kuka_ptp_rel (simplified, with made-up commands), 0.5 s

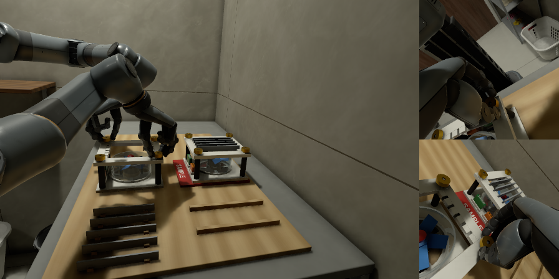R joints 53 36 -60 116 34 -79 57, 533 46 935, 0 -1 -100, 90 43 -1, 18, tips 16 30 123, 25 63 124, 6 65 124, -13 40 60. L joints 60 69 -58 120 121 -103 -107, 390 185 936, 0 0 -100, 99 10 1, 17, tips 18 -30 124, 25 -63 124, 6 -64 124, -13 -40 61. Torso joints 632. Base. Camera 500 -568 1171, 26 92 -31, 97 -25 7

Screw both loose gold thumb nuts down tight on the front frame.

R: PTP_REL {A1 1.74, A2 6.15, A3 2.81, A4 -1.58, A5 21.14, A6 15.97, A7 -34.39}
R: GRIP(23.4)
R: SET_thumb({thumb_x -0.5, thumb_y -2.3, thumb_z 0.3})
R: SET_index({index_x 0.2, index_y 2.8, index_z 0.2})
R: SET_middle({middle_x 0.0, middle_y 2.8, middle_z 0.3})
L: PTP_REL {A1 -4.52, A2 9.30, A3 3.12, A4 1.94, A5 4.68, A6 16.33, A7 18.37}
L: GRIP(24.4)
L: SET_thumb({thumb_x 0.8, thumb_y 5.0, thumb_z -0.7})
L: SET_index({index_x 0.1, index_y -3.4, index_z -0.1})
L: SET_middle({middle_x 0.0, middle_y -2.7, middle_z -0.2})
SET_torso({t1 1.5})
